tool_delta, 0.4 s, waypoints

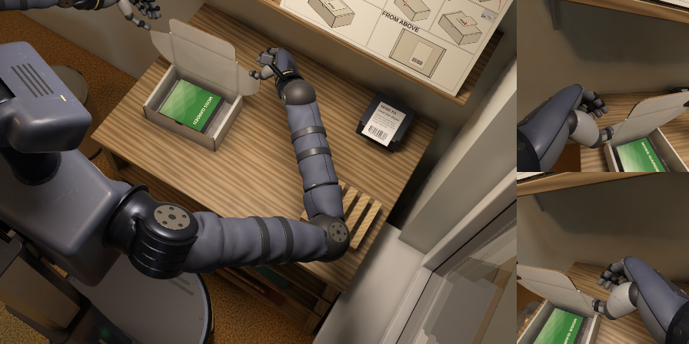R 36 1203 827, -63 71 33, 46 -1 89, 25, tips 15 27 124, 21 67 125, 4 67 125, -12 67 122, -27 70 109. L -234 1204 965, 63 71 -32, -46 1 -89, 25, tips 15 -27 124, 21 -67 125, 4 -67 125, -13 -67 121, -28 -69 109. Base. Camera 2228, 3 91 41, 100 -3 0

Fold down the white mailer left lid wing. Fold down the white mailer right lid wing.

R481502547501500499485t500508500i500493500m500491500r500491500l500491500 L480501543500500499485t500494500i500509500m500509500r500507500l501510500 B500500500
